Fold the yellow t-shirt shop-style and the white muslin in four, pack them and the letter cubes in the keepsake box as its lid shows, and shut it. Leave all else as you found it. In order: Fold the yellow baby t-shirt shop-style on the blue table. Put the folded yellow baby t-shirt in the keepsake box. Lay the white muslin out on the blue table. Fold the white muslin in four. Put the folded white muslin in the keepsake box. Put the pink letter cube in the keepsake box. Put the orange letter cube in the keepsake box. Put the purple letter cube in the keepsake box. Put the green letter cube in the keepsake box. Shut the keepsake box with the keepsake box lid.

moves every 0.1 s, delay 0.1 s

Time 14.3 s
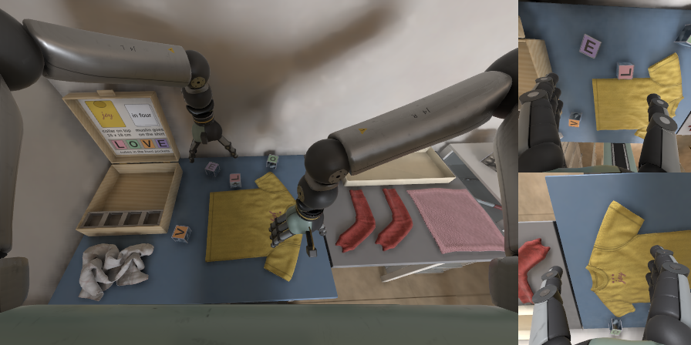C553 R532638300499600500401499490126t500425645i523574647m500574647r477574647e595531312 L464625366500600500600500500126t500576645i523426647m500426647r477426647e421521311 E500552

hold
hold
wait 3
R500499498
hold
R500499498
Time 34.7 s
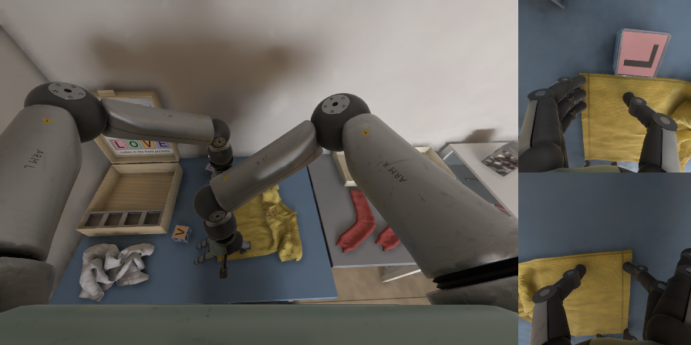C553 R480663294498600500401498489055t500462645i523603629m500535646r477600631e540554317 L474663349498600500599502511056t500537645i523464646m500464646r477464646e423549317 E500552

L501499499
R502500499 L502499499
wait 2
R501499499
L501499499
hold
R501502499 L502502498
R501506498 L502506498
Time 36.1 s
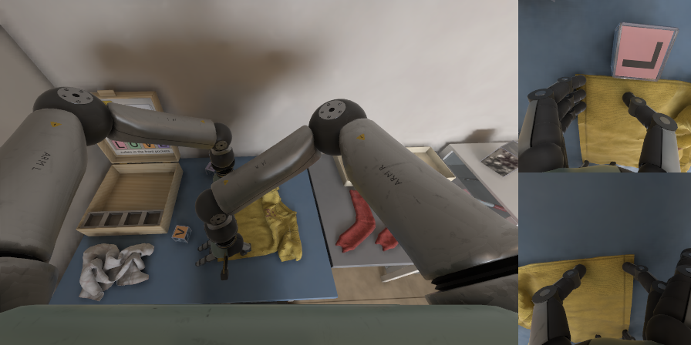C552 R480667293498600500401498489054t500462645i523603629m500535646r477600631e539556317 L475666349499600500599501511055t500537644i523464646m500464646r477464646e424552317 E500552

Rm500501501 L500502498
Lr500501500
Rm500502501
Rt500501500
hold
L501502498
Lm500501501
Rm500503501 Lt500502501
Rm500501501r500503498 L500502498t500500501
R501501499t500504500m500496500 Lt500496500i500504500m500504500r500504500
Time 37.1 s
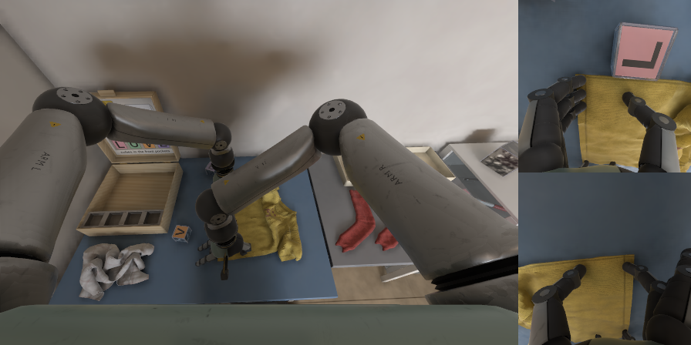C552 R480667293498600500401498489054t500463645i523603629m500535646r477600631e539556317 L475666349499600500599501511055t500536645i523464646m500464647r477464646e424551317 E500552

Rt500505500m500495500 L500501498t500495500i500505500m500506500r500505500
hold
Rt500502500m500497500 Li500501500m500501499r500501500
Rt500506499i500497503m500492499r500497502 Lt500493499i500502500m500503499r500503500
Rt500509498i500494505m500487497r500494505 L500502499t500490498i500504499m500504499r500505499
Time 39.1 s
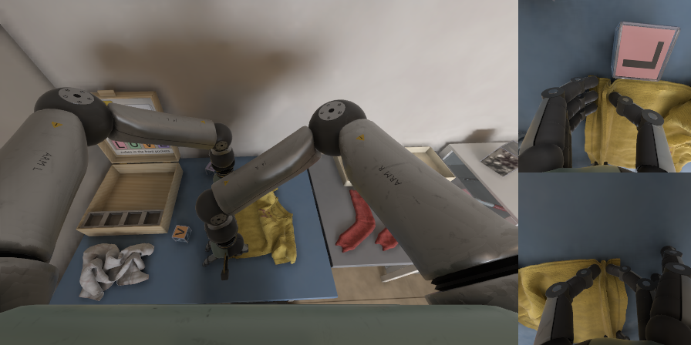C552 R480667293499600500401499489004t500486642i523586641m500508643r477580644e539557317 L475667349498600500599502511014t500514642i523482645m500483645r477483645e424552317 E500552

Rt500504499i500495503m500495498r500498501 Li500502500
Ri500495503r500498501 Li500502500m500502500
Ri500498501r500498501 Lt500498500r500502500
hold
Rt500504499i500499500m500494498 Lt500498500i500502500
R501501499t500507498m500491496 Lt500495499i500503500m500503500r500503500
R501500499m500490496 Lm500504500
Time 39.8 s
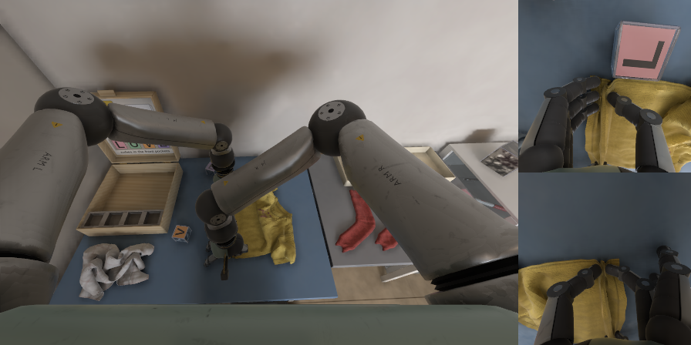C552 R480667293498600500401499489003t500487642i523580644m500508643r477578645e539557317 L475667349498600500599502511010t500512642i523485645m500485645r477486645e424552317 E500552

Ri500498501 Lt500495499i500503500r500503500
Rt500507498i500497501 L500500499t500495499m500504500r500503500
Rm500489496 Li500503499m500505499
Lt500495499r500503500
Li500503500m500506499
Rt500508497
Rm500488495 Lt500496499i500503500m500506499r500502500
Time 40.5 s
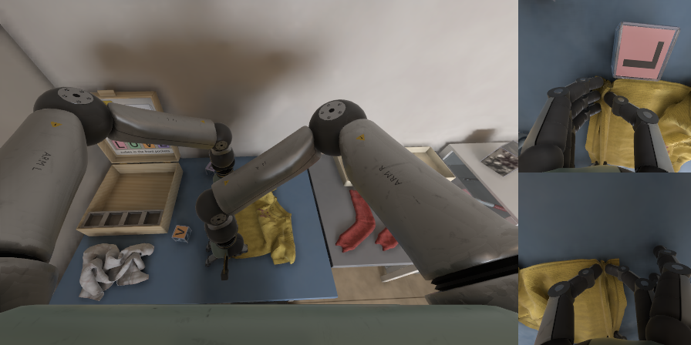C552 R481667293498600500401498489002t500488643i523577645m500507644r477578645e539557317 L474666349498600500599502511002t500507642i523491645m500487646r477490645e424552317 E500552

Lt500496499r500503499
Li500503499m500506498
Lm500507498
Lt500496498
hold
R501498500 L502498498
R502493500 L503493498r500502500
R503489499t500509497 L503489499
R503487499 L503487499
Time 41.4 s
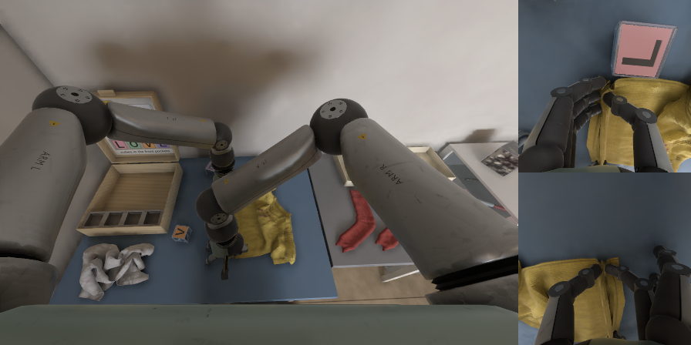C553 R481664293498600500401498489002t500488643i523577645m500507644r477578645e540555317 L475664349498600500599502511001t500506642i523493644m500487646r477493645e424550317 E500552

R504487499 L504486498t500495499
R504487499 L504487498m500507498
R504487499m500487494 L504488499t500495498i500501500
R505488500 L505488500t500495498i500502500m500508498r500502500
R505488500 L505487500
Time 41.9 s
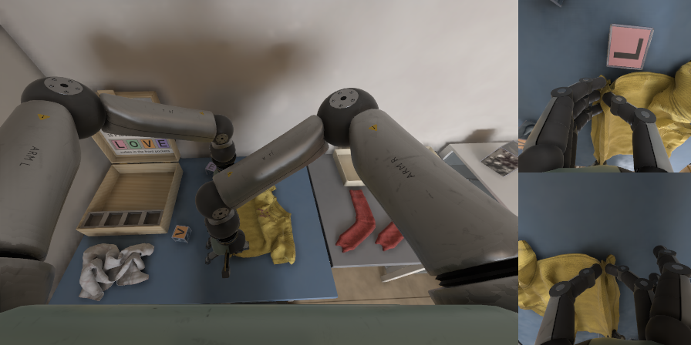C552 R483658293498600500401498489002t500488644i523577645m500507645r477578645e543551318 L477658349499600500599502511001t500506642i523493644m500487647r477493645e424546317 E500552

R505488499 L505487500
R505491499 L505490499t500494498i500502500m500509497r500502499
L503495499
hold
R500499499 Lt500493497
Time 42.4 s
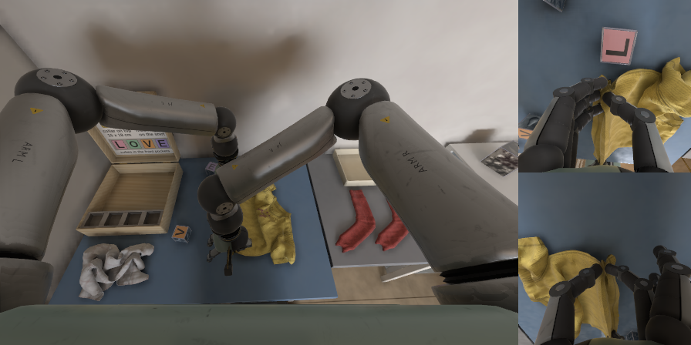C552 R484654294498600500401498489002t500488644i523577645m500507645r477578645e545548318 L478654349498600500599502511001t500506643i523495645m500487647r477495645e425544317 E500552

Lm500510497
hold
Li500501500r500502500
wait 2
Lt500493497i500501499
hold
R502496499 L503496499m500511496
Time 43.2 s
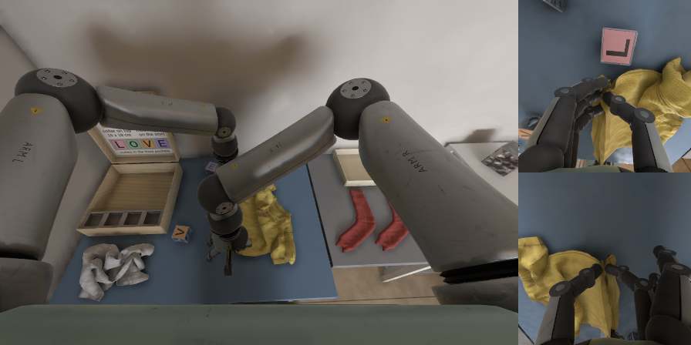C553 R484654294498600500401498489002t500488644i523577645m500507645r477578645e545548318 L478654349498600500599502511001t500505643i523496644m500487648r477496645e425544317 E500552

R507485499 L510485499i500501500
R512475499 L516475499
R515472499500500499500e515478501 L518472499
R515471499e515477500 L518471499500499500500
R514472499e516479499 L517472499
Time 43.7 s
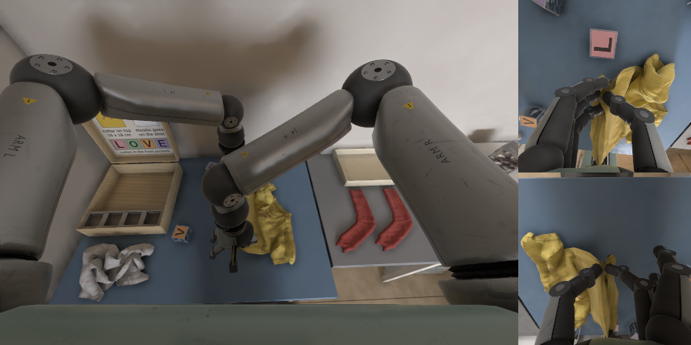C553 R490642294499600500401499488002t500488644i523577645m500507645r477578645e551539319 L486642349499600500599501512001t500505643i523497644m500487648r477496645e428538317 E500552

R514473499 L515473499500500499500
R515473499500500499500e515474496 L514473499
R515472500e515466493 L513472499
R515472499e518470493 L512473499
R515473498e520478494 L511473499e510479496
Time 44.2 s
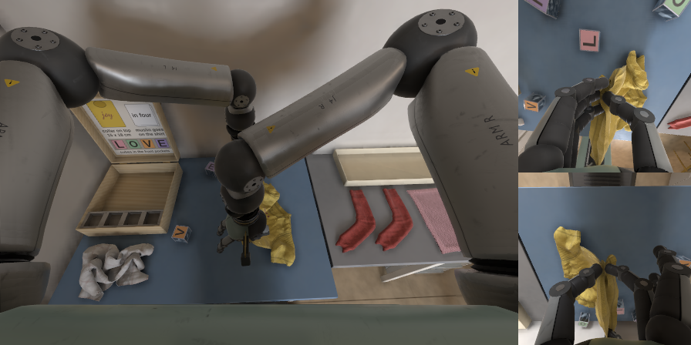C552 R498627294499600500401499488002t500488644i523577645m500507645r477578645e560524316 L493627349499600500599501512001t500505643i523497644m500487648r477496645e432530316 E500552

R516473499500499499500 L510473499500498500500e511474494
R517474499500497499500 L509474499500497500500
R517473499500495500500 L508472498500495500500e507481494
R518472499500494500500 L508471498500494500500e508477492
R519472498500494499500 L507472496500494500500e507480492
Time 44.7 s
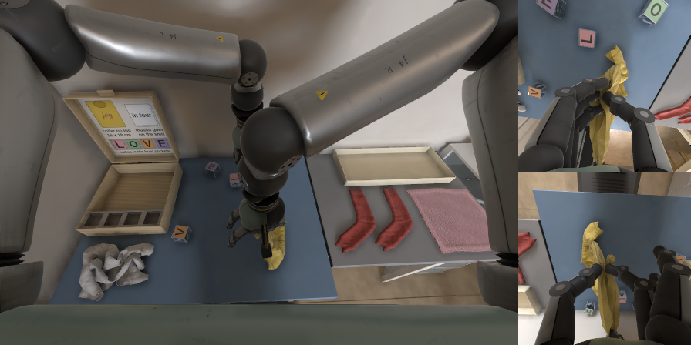C553 R507612294500600500402500482002t500488644i523577645m500507645r477578645e573514312 L498613349500600500598500519001t500505643i523497644m500487648r477496645e437517312 E500552

R520471497500494499500 L507470496500494500500e506483493
R519471498499494500500t500509496 L506471495500493500500e507481491
R518474498499493500500e527479481 L505473495500493500500e507480490
R517477498500493499500e522476478 L504476494500494500500e505485492
R515478498500494500500e520483481 L503478494500494500500e504489493
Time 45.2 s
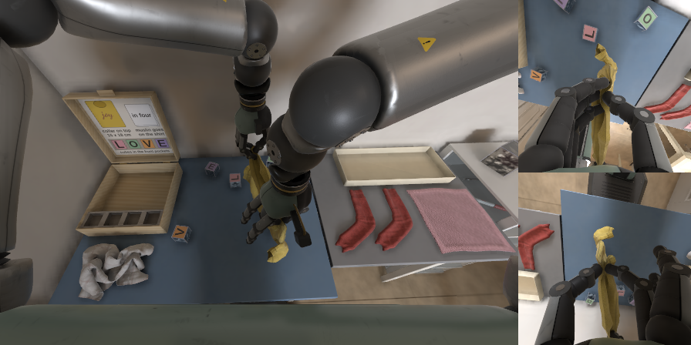C552 R517598293500600500405500469002t500488644i523577645m500507645r477578645e587502302 L501598347500600500595500531001t500505643i523497644m500487648r477496645e439506307 E500552

R513481499499493500500e522492485 L500481494499492501500e505487492
R511484500498490501500e521496488 L499484494499490501500e507486491
R511485500498489502500 L497485493498489502500e506488492
R511486501498488503500 L494485491498488503500e505488492
R511486501497487503500 L491485489498487503500e503487491
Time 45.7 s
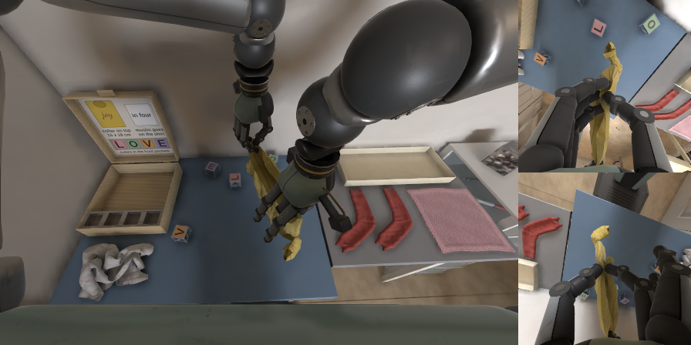C552 R525588294496600496414495450002t500488643i523577645m500507645r477578645e599500294 L499588343496600497586505550000t500505643i523497644m500487648r477496645e441499303 E500552

R510486501497488502500 L489487487497488503500t500493497e501489492
R509487502498488502500 L487487486497488503500e499489491
R508489503498488503500 L486488486497487503500e498488490
R507489503497488503500 L485489485497487503500r500502499e496490491
R507490502497488502500 L486490485498488503500t500493497e495490491
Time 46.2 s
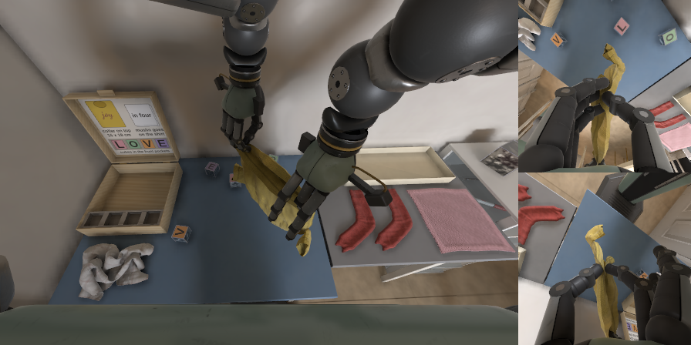C552 R529582296493599491426488433001t500488643i523577645m500507645r477578645e609501289 L493582336493599491573512567000t500505643i523497644m500487648r477496645e439492297 E500552

R506491502498487502500 L485491484498488503500e494490490
R505492502498487503500 L485491483497487503500
R504494501498488503500 L487493482497487503500
R503495501497487503500e502496494 L488495483497487503500i500501500e494495494
R502497501497487502500e499492494 L490497483497488503500e497493492
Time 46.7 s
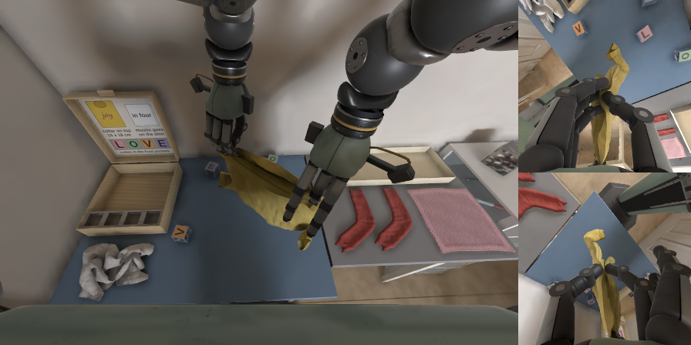C552 R532578297490598484446481418001t500488643i523577645m500507645r477578645e612501286 L486578327490598484554519582000t500505643i523497644m500487648r477497645e434488292 E500552

R501498500496488502500t500509497 L490498482496488503500e495497496
R499499499495489502500 L491499482494488502500
R499500500494489502500 L492500483494489501500
R499500500494488501500m500486494 L492500481493489502500e492500499
R499500499494488501500 L493500479493488502500t500493497e493497496
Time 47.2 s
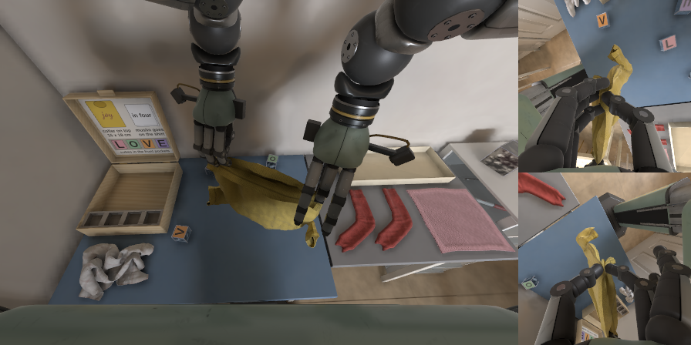C552 R533578297492596472466471410001t500489644i523577645m500508645r477578645e609500287 L482578318491596472534529589000t500505643i523498644m500487648r477497645e429488291 E500552

R499499499494489502500t500509496 L494499478494488502500e490501498
R499499499493489502500e487495505 L494499478494489501500e486506501
R499499499493489501500m500485493e483489502 L494499477493489501500m500512496
R498500499494489501500e481487501 L493500477493488501500
R498500499494489501500 L494500477493489502500
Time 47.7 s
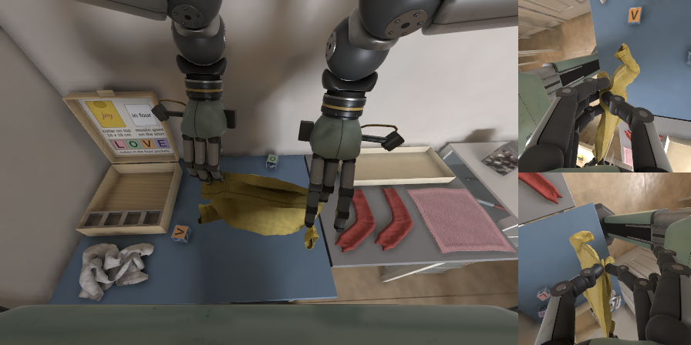C552 R533578297496591459487459410001t500489644i523577645m500508645r477578645e602496289 L479578306496591459513541590000t500504643i523498644m500486648r477497645e420490291 E500552

R499499499494488502500t500510496 L495500476493489502500
R500500499494488502500 L496500475493489501500
R500500499495490501500 L497500477494490501500
R499500499497495500500 L498499487497494501500
hold
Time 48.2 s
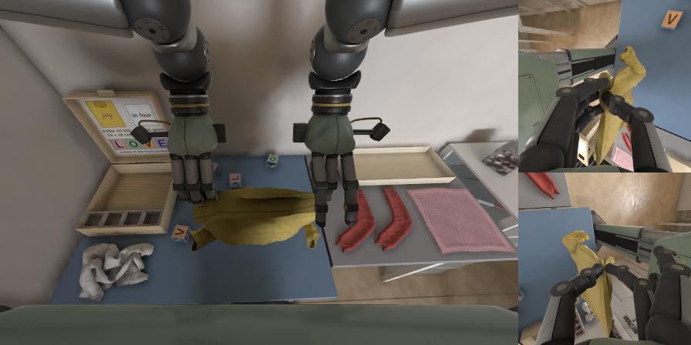C552 R533578297503587450504450413001t500489644i523577645m500508646r477578645e595493292 L477578295502587450496550586000t500504643i523498644m500486649r477497645e411496291 E500552

hold
hold
R501499499
hold
L499500498
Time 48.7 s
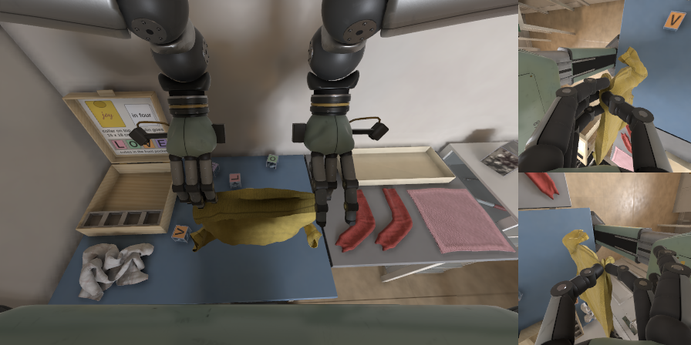C552 R533578297502587450504450413001t500489644i523577645m500508646r477578645e594493292 L477578295502586450496550586000t500504643i523498644m500486649r477497645e410496291 E500552

hold
hold
hold
hold
hold
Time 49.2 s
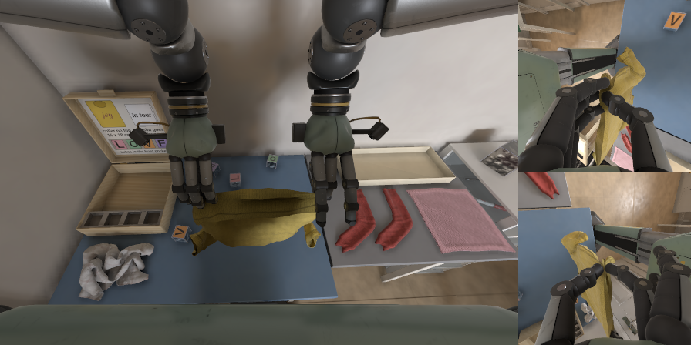C552 R533578297503587450504450413001t500489644i523577645m500508646r477578645e594493292 L477578295502586450496550586000t500504643i523498644m500486649r477497645e410496291 E500552

hold
hold
hold
hold
hold
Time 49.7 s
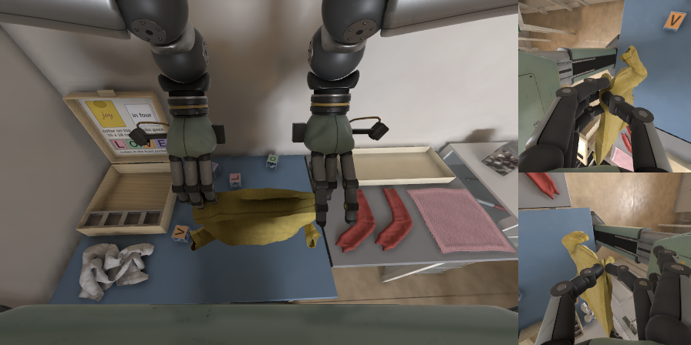C552 R533578297503587450504450413001t500489644i523577645m500508646r477578645e594493292 L477578295502586450496550586000t500504643i523498644m500486649r477497645e410496291 E500552

hold
hold
hold
hold
hold
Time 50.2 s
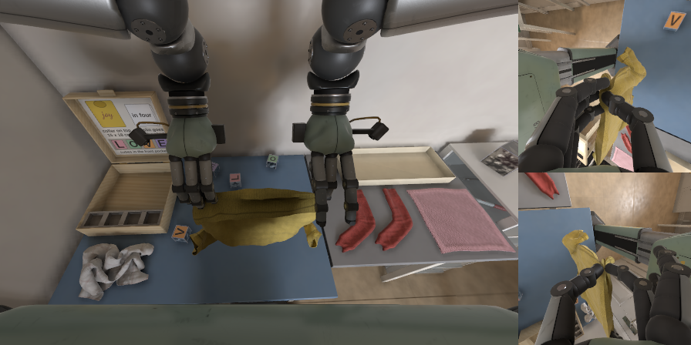C552 R533578297503587450504450413001t500489644i523577645m500508646r477578645e594493292 L477578295502586450496550586000t500504643i523498644m500486649r477497645e410496291 E500552

hold
hold
hold
hold
hold
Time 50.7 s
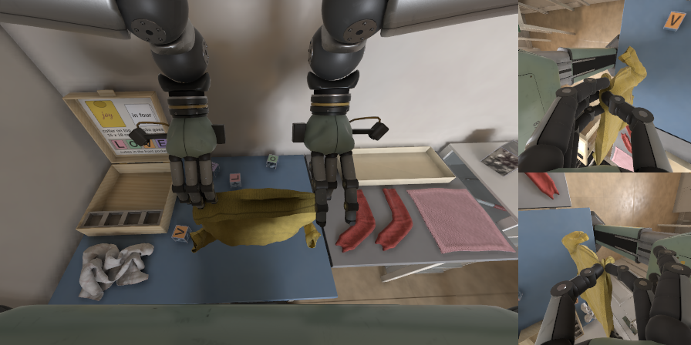C552 R533578297503587450504450413001t500489644i523577645m500508646r477578645e594493292 L477578295502586450496550586000t500504643i523498644m500486649r477497645e410496291 E500552

hold
hold
hold
hold
hold
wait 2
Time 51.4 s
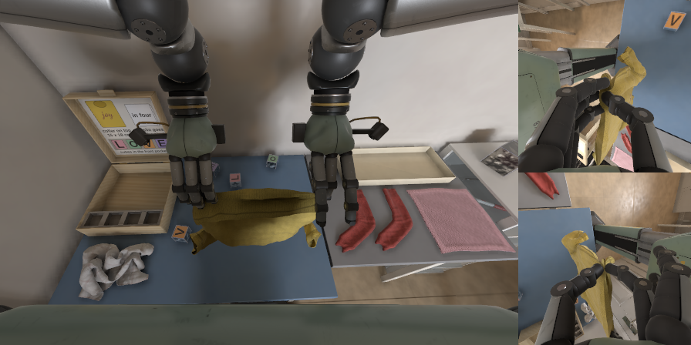C552 R533578297503587450504450413001t500489644i523577645m500508646r477578645e594493292 L477578295502586450496550586000t500504643i523498644m500486649r477497645e410496291 E500552

R500501483499500501500 L500502484
R500504469 L500504469499500500500
R501507465498500500500e516510500 L500506465
R501509468 L501508468498500499500
R500512472498500500500 L500512472e490511502
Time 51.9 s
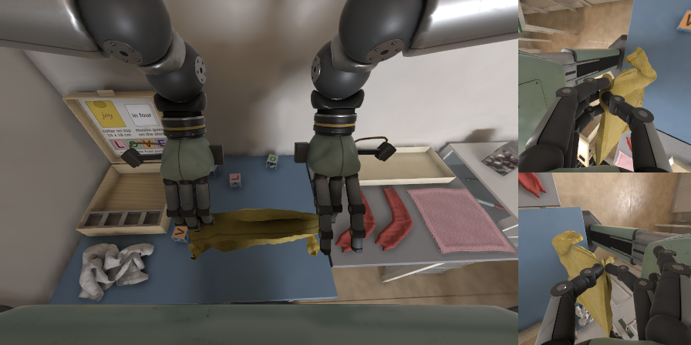C552 R533582283502586448504448414001t500489644i523577645m500508646r477578645e602498292 L477582280502585448496552585000t500504643i523498644m500486649r477497645e403502292 E500552

R500515476 L500515476
R500519479 L500519478499500500500
R501523481 L500523481
R501525489 L500525490
R500525499 L500525499501500500500
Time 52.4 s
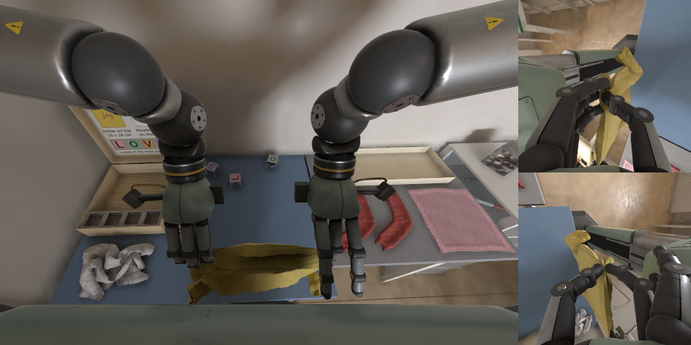C552 R533594274502585447504447415001t500489644i523577645m500508646r477578645e605506296 L477594272502585447496553585000t500504643i523498644m500486649r477497645e401509296 E500552

R500524510501500500500e491508511 L500524510
R500523519502500500500e490506510 L499523519502500500500
R500522523502500500500e489506510 L499522523
R500522524502500500500 L500522524503500500500
R500521523503499500500 L500521522503500500500
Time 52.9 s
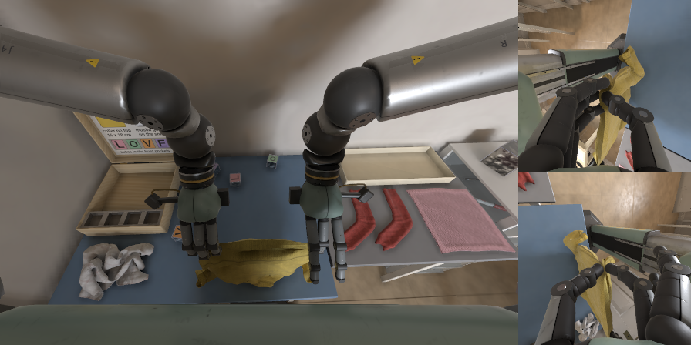C552 R533606284502586449504449414001t500489644i523577645m500508646r477578645e599510302 L477606282502586450496551586000t500504643i523498644m500486649r477497645e406514301 E500552

R501520521504499500500 L500520521504500500500e510505508
R501519520504500500500 L500520521504500500500e510505508
R500519521504500501500 L500519521504500500500e510506508
R500520522504500501500 L500519522504500500500e510505507
R500519522504500500500 L500519522504500500500e510506507
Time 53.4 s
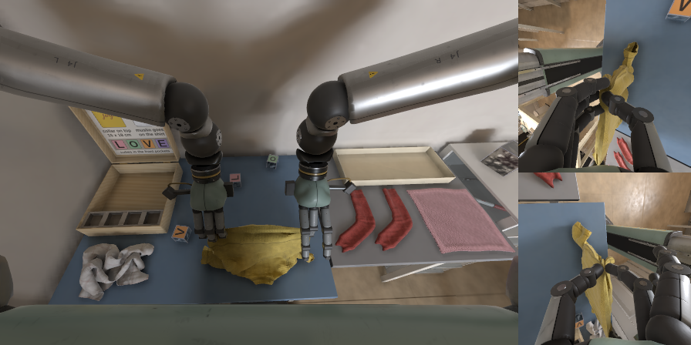C552 R533617297502589454505454411001t500489644i523577645m500508646r477578645e594515307 L477617295502589455496545589000t500504643i523498644m500486649r477497645e411517305 E500552

R500518522504500500500 L499519522504500500500
R500518522504500500500 L499518522504500500500
R500519521504500500500 L500519522504499501500
R500519521504500500500 L500519522504500501500
R500520522505500500500 L500520521505500500500
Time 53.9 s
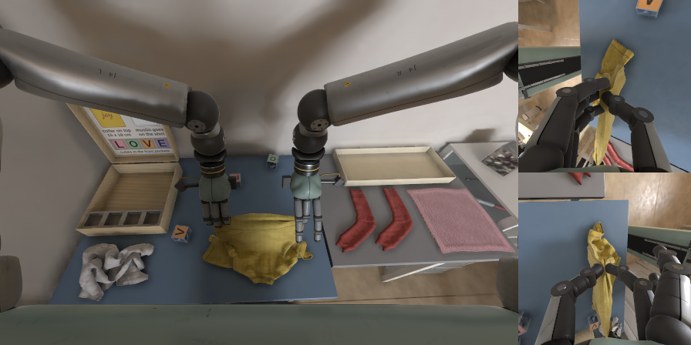C552 R533628310502592460505460408001t500489644i523577645m500508646r477578645e589520311 L477628308501592461496539592000t500504643i523498644m500486649r477497645e416522309 E500552

R500520522506500500500 L500520521506500500500
R500519520506500500500 L499519520506500500500
R500520520506500501500e497518507 L499520520506500500500
R500521520507500501500e497521507 L500521521506500500500
R501521520507500500500 L500521520506500500500
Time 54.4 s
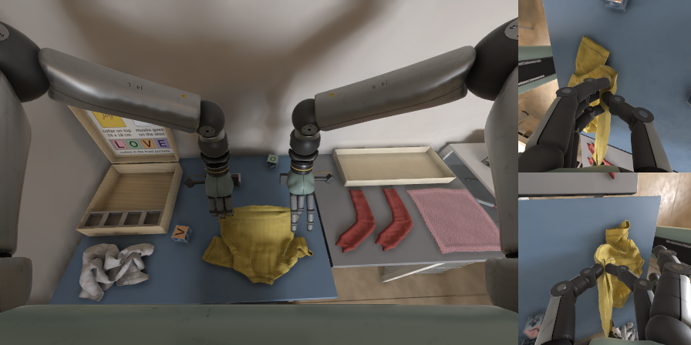C552 R533640322501595470505470405001t500489644i523577645m500508646r477578645e587528314 L477640320501595470496530595000t500504643i523498644m500487649r477497645e421528313 E500552

R500520520506500500500 L500520520507500500500
R499520520506500500500e495518505 L500521520507500500500e504520506
R500521520507500500500e499523505 L499521520507500501500e505522506
R501522520507500500500 L499522520507499501500e506518505
R501521520507500501500 L501520520507500500500e505516504
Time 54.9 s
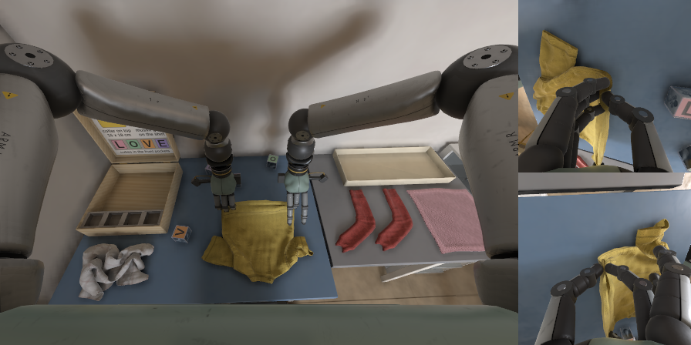C553 R533652334501598481505481402001t500489644i523577645m500508646r477578645e585538317 L477652332501598482495518598000t500504643i523498644m500487649r477497645e423537315 E500552

R500521519508500501500 L500521519508500500500e500522503
R499521519509500500500e500521503 L500521519509500500500e501522502
R499520517508500500500e499524502 L499520517508500500500t500492496
R500511510505500500500 L500511510505500500500
R501503503 L500504502
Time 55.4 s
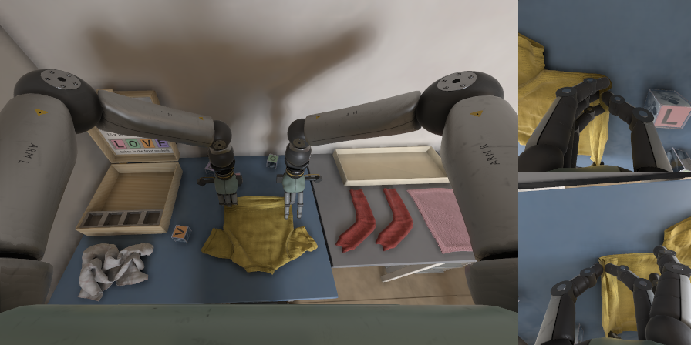C553 R532662344500600494505494400001t500489644i523577645m500508646r477578645e584546317 L477662342501600494496506600000t500504643i523498644m500487649r477497645e424545316 E500552

L500499499
hold
hold
hold
R500497496503500500500t500508497i500503499m500488494r500502499 L500497495503500501500t500495497i500498500m500510496r500499500
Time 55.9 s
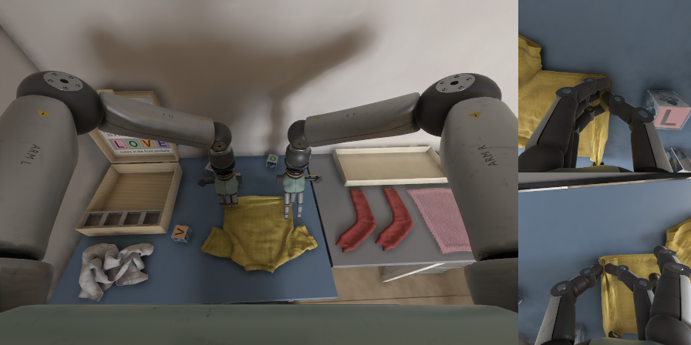C553 R532662344500600495505495400001t500489644i523577645m500508646r477578645e584546318 L477662342500600495495505600000t500504643i523498644m500487649r477497645e424545316 E500552

R500494492506500500500t500504498i500512494m500494497r500512494 L500494490506500501500t500499499i500497501m500509497r500499501
R500491491t500496500i500519489m500505500r500517490 L500490489t500507501i500492502m500503498r500493502
R500489492502500501500t500497501i500518488m500505501r500516490 L499488491t500506502i500494502m500504498r500495502
R500487493t500493501i500513491m500509501r500512491 L499487493t500509502i500492502m500500498r500492501
R501487494500500500500t500496501i500509493m500505501r500510492 L499487494i500497501m500501499r500497501
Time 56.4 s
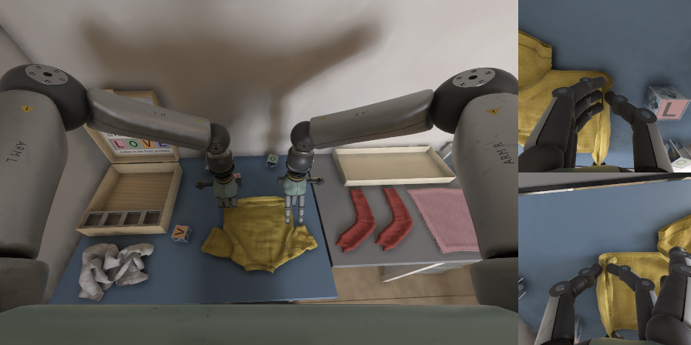C552 R533657341499600501505501400009t500486645i523597634m500512646r477596635e589542316 L476657338500600500495500600003t500510645i523491646m500490647r477491647e421541316 E500552

R501487494t500494500m500506500r500507494 L499488493t500506500i500495500m500496500r500495500
R501488492t500498500i500502498m500501500 L499489493t500501500i500499500m500499500r500499500
R502489492t500496500i500502498m500504500 L499489492t500503500i500496500m500495500r500496500
R502490491t500498500m500502500 L498489491t500501500i500498500m500498500r500498500
R502490491t500495500m500505500 L498490491t500505500i500495500m500495500r500495500
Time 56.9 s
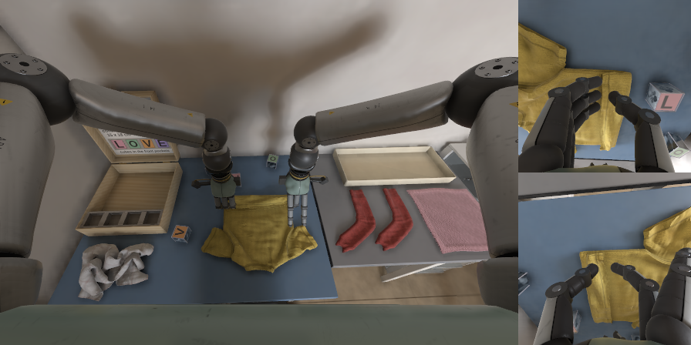C553 R533651337500600500505500400020t500480645i523601631m500518646r477602629e591538315 L476651334500600500495500600013t500516645i523486647m500486646r477486647e418537314 E500552

R502491491t500498500m500502500 L498491491t500501500i500499500m500499500r500499500
R503491490t500495500m500504500 L497491490t500504500i500496500m500496500r500496500
R503491490t500498500m500502500 L497491489t500501500i500499500m500499500r500499500
R503491489t500495500m500505500 L497491489t500505500i500495500m500495500r500496500
R504491488t500498500m500502500 L497491489t500501500i500499500m500499500r500499500
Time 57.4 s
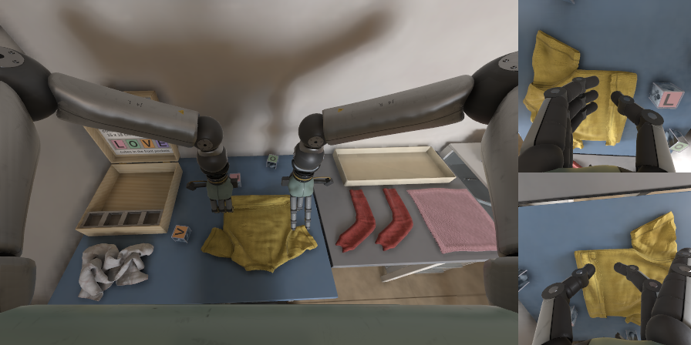C553 R535647332500600500505500400029t500476645i523601631m500523646r477602629e595536313 L474647329500600500495500600020t500519645i523482646m500482647r477482647e415534312 E500552

R504492488t500496500m500504500 L497492489t500504500i500496500m500496500r500496500
R504493488t500498500m500501500 L497493488t500501500i500499500m500499500r500499500
R504493488t500495500m500504500 L496493487t500505500i500496500m500496500r500496500e496493497
R504493489t500493500m500507500 L496494488t500507500i500493500m500493500r500493500
R503496492t500490500m500510500 L497496493t500510500i500490500m500490500r500490500
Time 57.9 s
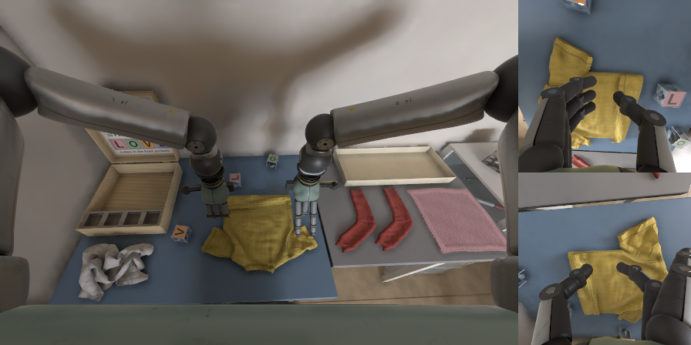C552 R537643327500600500505500400039t500471645i523601631m500528646r477602629e599533311 L472643323500600500495500600029t500524645i523477647m500477647r477477647e412531310 E500552

L499498497t500512500i500489500m500489500r500488500
Lt500510500i500490500m500490500r500490500
Lm500494500
hold
hold
